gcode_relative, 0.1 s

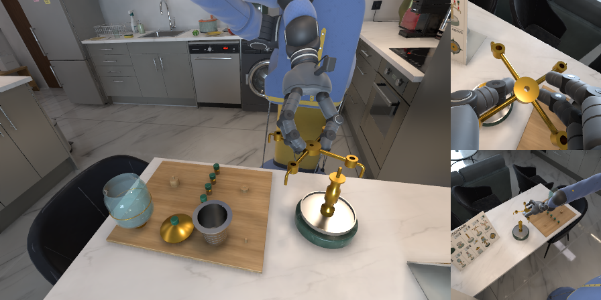R 825 99 1059, 67 28 -69, 54 -82 19, 39, tips 0 -28 177, 15 38 178, -15 27 180. Base. Camera 1258 102 1343, -72 -36 -59, -40 92 -7

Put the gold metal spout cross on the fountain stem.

G91 G1 X0.3 Y21.3 Z-8.8 A-0.2 B-0.4 C0.8 S23.8
